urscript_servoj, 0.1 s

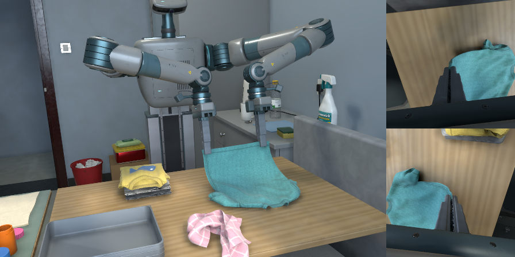R joints 98 10 -107 115 78 -76 15, 506 41 113, 21 1 -98, -98 -4 -21, 3. L joints 109 50 -124 134 73 -67 -1, 494 253 114, 21 1 -98, 98 5 21, 3. Torso joints 682. Base. Camera 1679 -246 478, -95 20 -23, 21 98 -5
servoj([1.7079, 0.1727, -1.8622, 2.0153, 1.3593, -1.3219, 0.2655]) # right
rq_move(249) # right
servoj([1.9063, 0.8754, -2.1630, 2.3355, 1.2693, -1.1729, -0.0245]) # left
rq_move(250) # left
set_torso([0.682])
set_base([0.000, 0.000, 0.0000])

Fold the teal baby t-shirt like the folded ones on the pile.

servoj([1.6541, 0.1637, -1.8880, 2.0558, 1.3271, -1.3095, 0.3232]) # right
servoj([1.8279, 0.8859, -2.1725, 2.3843, 1.1960, -1.1773, 0.0367]) # left
